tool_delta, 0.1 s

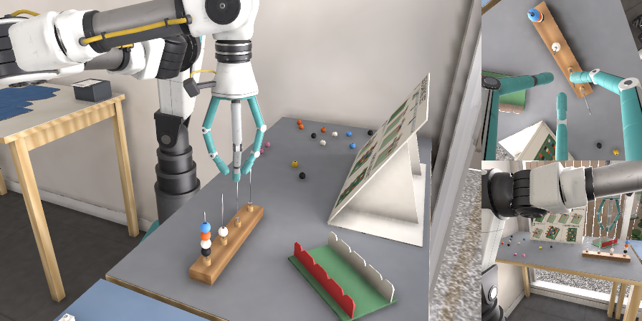R -10 318 631, 1 100 0, -9 0 100, 27, tips 0 -19 199, 17 10 199, -17 10 200. Base. Camera 1283, 0 43 91, 100 0 0

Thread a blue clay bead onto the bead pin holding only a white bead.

R454552496499501502501t500499501i501500501m501500500 B500500500
